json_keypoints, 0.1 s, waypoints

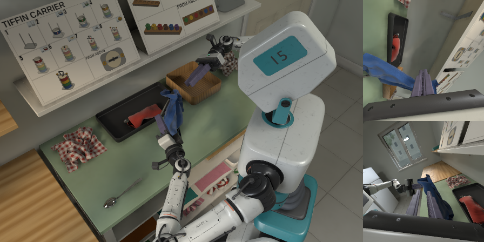R 451 -167 1069, 23 94 -23, 79 -32 -52, 22. L 504 18 1005, 73 -69 1, 32 34 89, 2. Base. Camera 51 764 1942, 29 -61 -74, -90 -43 0
{"right": {"points": [423.2, -280.3, 1096.9, 434.5, -160.1, 1080.3, 468.0, -173.8, 1058.2]}, "left": {"points": [416.6, 101.0, 1003.7, 507.1, 22.2, 1014.1, 500.3, 14.8, 995.0]}, "base": [0.0, 0.0, 0.000]}

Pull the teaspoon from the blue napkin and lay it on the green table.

{"right": {"points": [424.2, -276.9, 1100.1, 436.1, -157.3, 1080.2, 471.1, -171.5, 1060.9]}, "left": {"points": [413.9, 104.6, 1000.7, 504.0, 25.2, 1010.0, 497.8, 18.6, 992.2]}, "base": [0.0, 0.1, 0.000]}
